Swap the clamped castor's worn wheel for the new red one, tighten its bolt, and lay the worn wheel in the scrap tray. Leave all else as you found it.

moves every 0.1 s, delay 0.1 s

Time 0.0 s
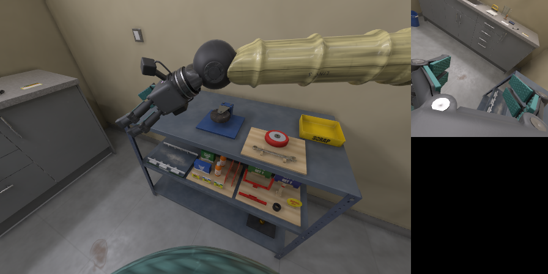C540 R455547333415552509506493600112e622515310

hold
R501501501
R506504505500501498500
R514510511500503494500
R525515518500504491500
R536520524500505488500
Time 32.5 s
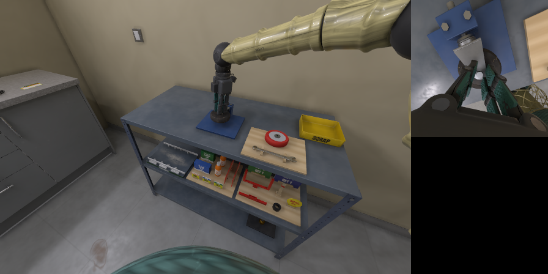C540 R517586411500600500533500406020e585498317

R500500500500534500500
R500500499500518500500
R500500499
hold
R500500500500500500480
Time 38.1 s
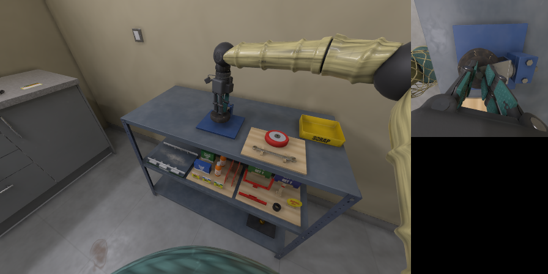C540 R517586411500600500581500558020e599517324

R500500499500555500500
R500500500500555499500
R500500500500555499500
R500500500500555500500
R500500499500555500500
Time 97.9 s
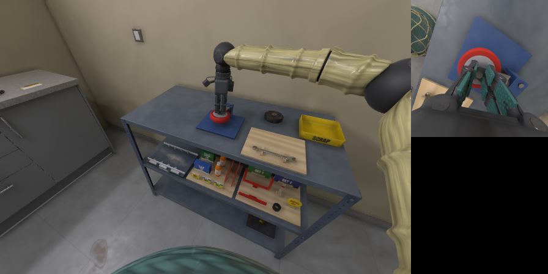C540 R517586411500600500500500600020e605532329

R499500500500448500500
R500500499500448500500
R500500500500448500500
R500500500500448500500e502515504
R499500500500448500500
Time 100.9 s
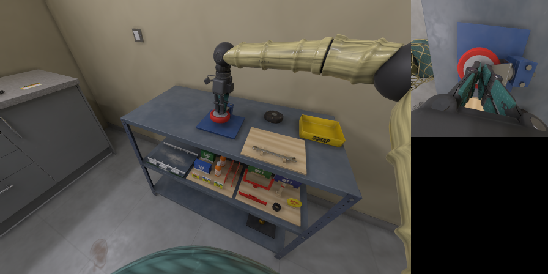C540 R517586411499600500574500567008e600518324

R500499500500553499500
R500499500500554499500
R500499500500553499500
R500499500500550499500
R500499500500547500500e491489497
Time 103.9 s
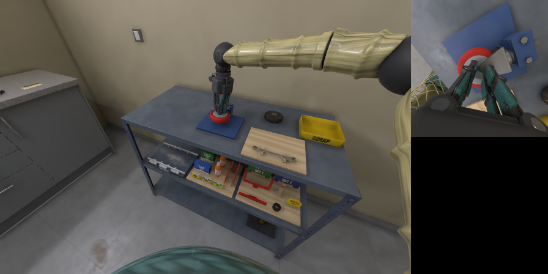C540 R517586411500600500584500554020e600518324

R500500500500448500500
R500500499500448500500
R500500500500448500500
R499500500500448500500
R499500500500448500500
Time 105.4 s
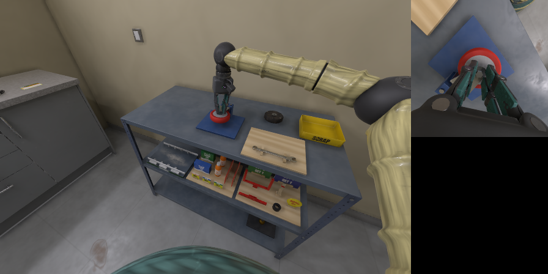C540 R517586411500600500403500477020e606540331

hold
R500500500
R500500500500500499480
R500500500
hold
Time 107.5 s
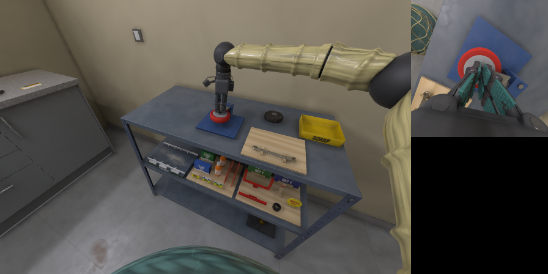C540 R517586411500600500527500596008e602525327

R499500500500552500500
R500500500500552500500
R500500500499552500500
R500500500499553500500
R500500500500554499500
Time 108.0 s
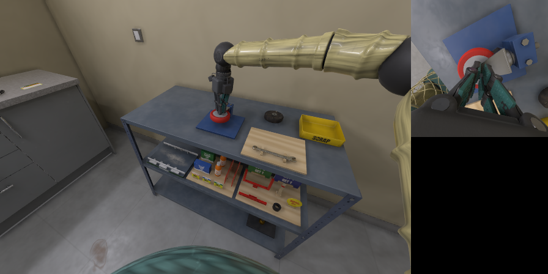C540 R517586411499600500598501520008e598514323

R500500500500554499500
R500500500500555499500
R500500500500555499500
R500500500499555499500
R500500500499555499500
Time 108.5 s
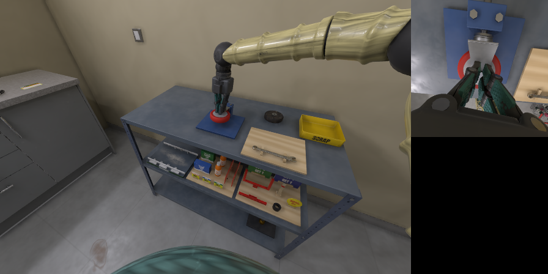C540 R517586411500600500567501426008e590503319

R500500500500555499500
R501500500500549499500
R501500500500531499500
R501500500500514499512
hold
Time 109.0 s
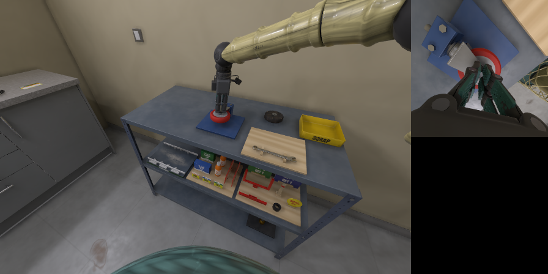C540 R517586411499600500496500400008e583496316

hold
R499499500500500500500
R499499500500493500500
R500500500500472500500
R500500500500454500500
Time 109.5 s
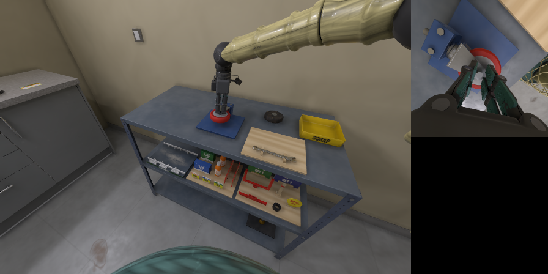C540 R517586411500600500496500400020e582496316

R500500500500446500500
R499500500500445500500
R499500499500445500500
R500501500500445501500
R500500500500445501500
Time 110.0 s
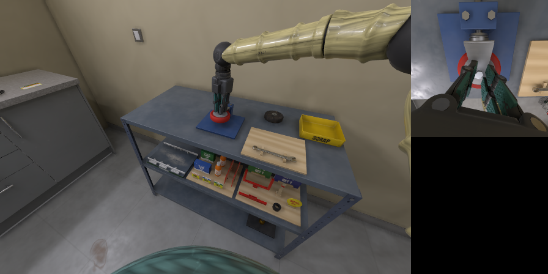C540 R517586410500600500586500449020e595509321

R500500500500446500500
R499500500500447500500
R499500500500447500500
R500500500500447500500
R499500500500448500500
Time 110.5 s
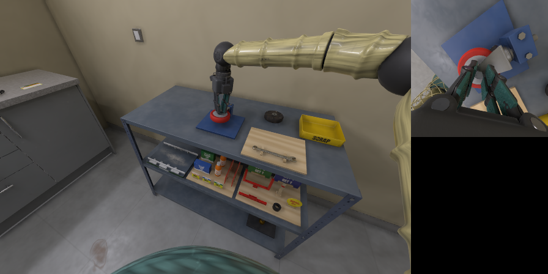C540 R517586411500600500593500537020e599517324

R499500500500448500500
R500501500500448500500
R500500499500448500500
R499500499500448500500
R499500500500448500500
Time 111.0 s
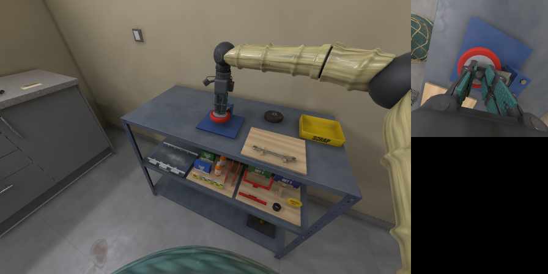C540 R517586410500600500520500598020e603526327

R499500500500447500500
R500500500500447500500
R500500500500448500500
R500500500500448500500
R499500500500448500500
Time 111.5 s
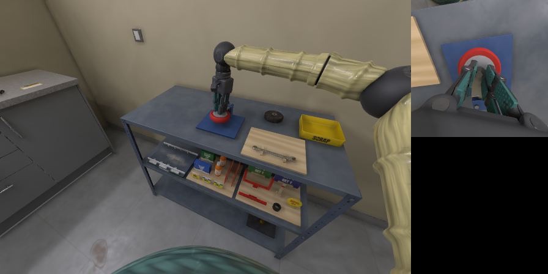C540 R517586411500600500422500563020e605535330

R500500500500448500500
R500500499500448500500
R500500500500452500500
R500499500500460500500
R499500500500473500500
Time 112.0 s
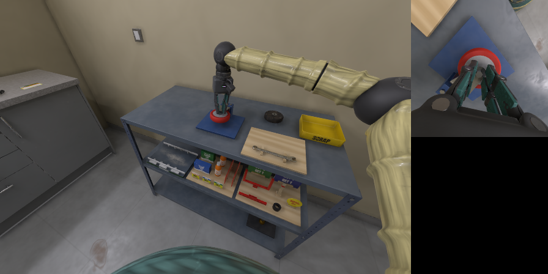C540 R517586411500600500403500474020e606541331

R499501500500488500500
R500500500
hold
R500499500500500500480
hold
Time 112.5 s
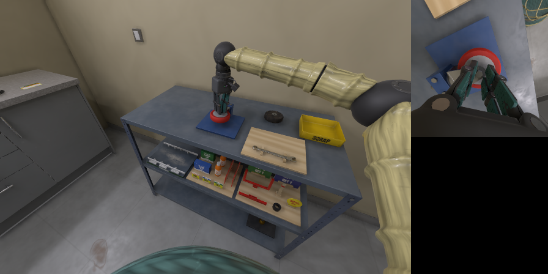C540 R517586411500600500409500458020e606541331

hold
hold
hold
hold
R499500500501522500500
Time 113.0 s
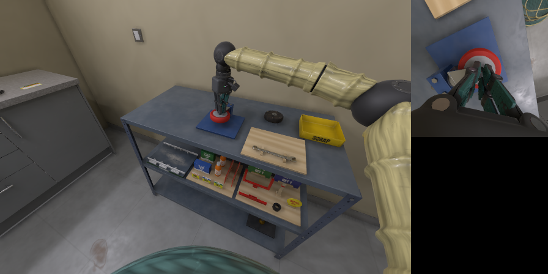C540 R517586411500600499409500458008e606541331

R499500500500544499500
R499500500500552500500
R499500500500552500500
R499500500500552500500
R499500500500552500500
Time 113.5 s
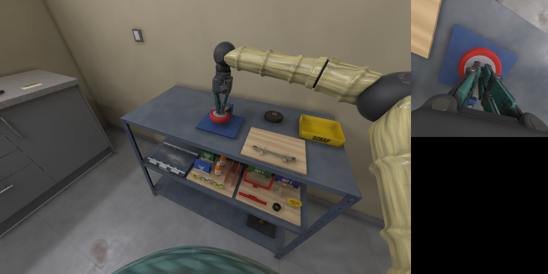C540 R517586411500600500411500546008e605535330

R499500500500552500500
R499500500500552500500
R499500500500553500500
R499500500500553500500
R499500500500552500500
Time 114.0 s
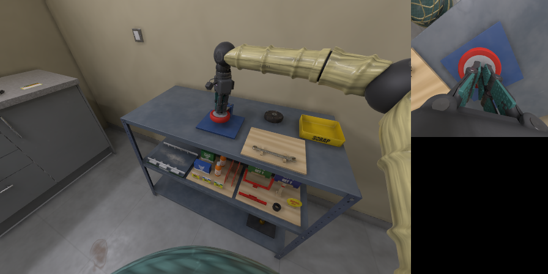C540 R517586411500600500481500598008e604529328

R499500500499552500500e495488497
R499500500499552500500
R499500500500552500500
R499500500500552499500
R499500500500552499500
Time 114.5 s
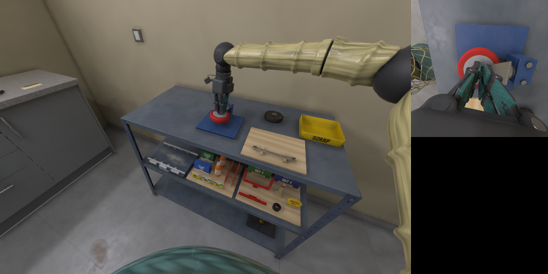C540 R517586411500600500572500570008e601522326

R500500500500552500500
R500500500500553500500
R500500500500553499500
R500500500500553499500
R500500500500554499500
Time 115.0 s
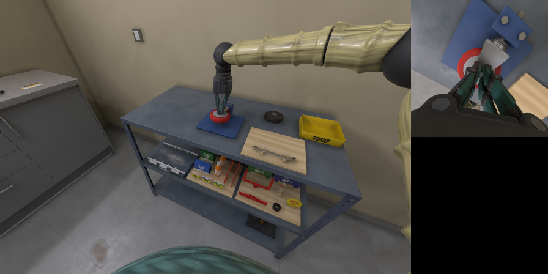C540 R517586411500600500595500468008e595510322

R500500500500555499500
R500500500500555499500
R500500500500555499500
R500500500500551500500
R500500500500533500500
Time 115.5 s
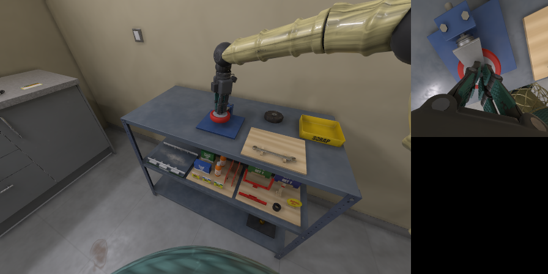C540 R517586411500600500531501405008e588501318

R501500500499515499512
R501500500499505500500
R500500500500501500500
R500499500
R499499500500495500500
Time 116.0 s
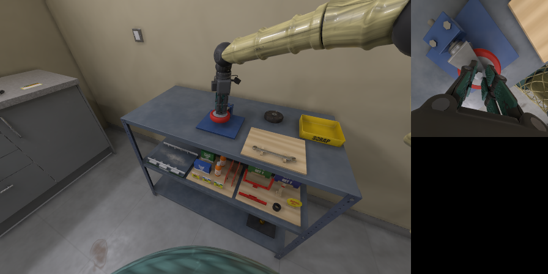C540 R517586411500600500509500400020e585498317

R499500500500475500500
R500500500500455500500
R501500500500446500500
R500500500500445500500
R499500500500445500500
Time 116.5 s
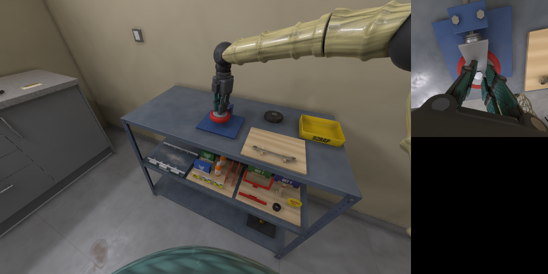C540 R517586411500600500576500435020e592507320

R499500500500445500500
R500500499500445500500
R500500500500446501500
R499500500500446501500
R499501500500447500500
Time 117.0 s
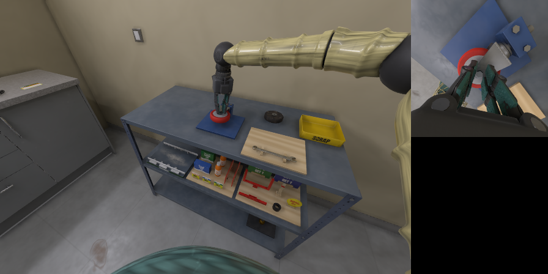C540 R517586411500600500595500533020e599518324

R499500500500448500500
R500500500500448500500
R500500500500448500500
R500500499500448500500
R499500500500448500500
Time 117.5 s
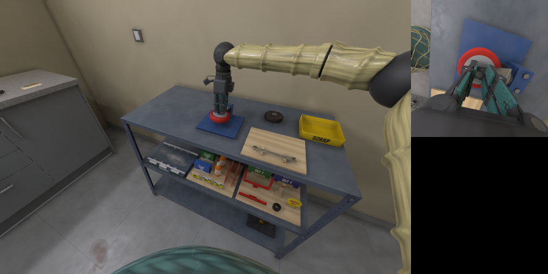C540 R517586410500600500525500597020e603526327

R499500500500448500500
R499500500500447500500
R500500500500447500500
R500500500500448500500
R500500500500448500500
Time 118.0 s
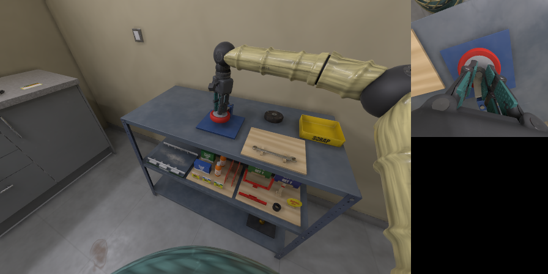C540 R517586411500600500440500580020e605533329

R499500499500448500500
R500500500500448500500
R500500500500448500500
R500500500500448500500
R500500500500451500500
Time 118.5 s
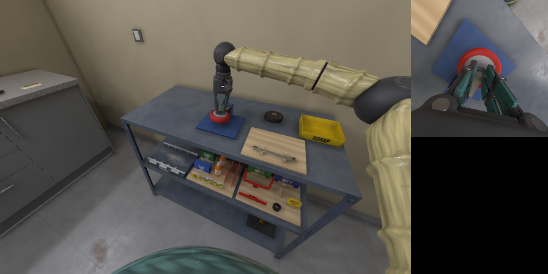C540 R517586411500600500401500484020e606540331

R500500500500459500500
R499500500501471500500
R499500500501486500500
R500500499
hold
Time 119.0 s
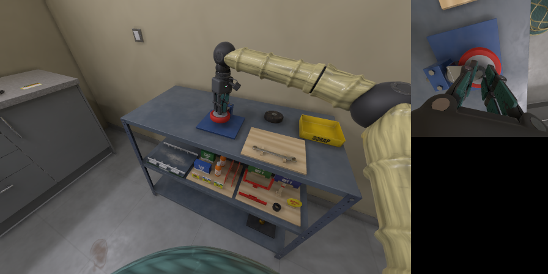C540 R517586411500600500418500442020e606543332

hold
R499500500500500500480
hold
hold
hold
